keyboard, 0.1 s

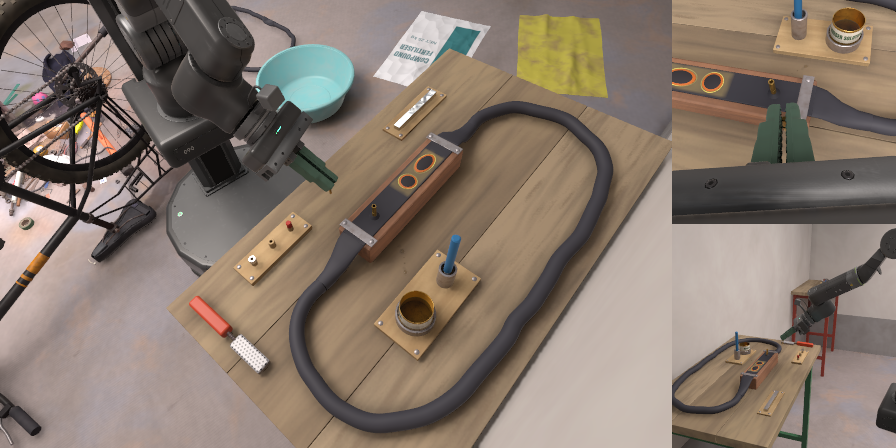R -70 524 408, 69 64 -33, -44 0 -90, 4. Camera 1462, -9 84 53, 99 11 0

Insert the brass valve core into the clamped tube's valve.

> d9 f3 x4
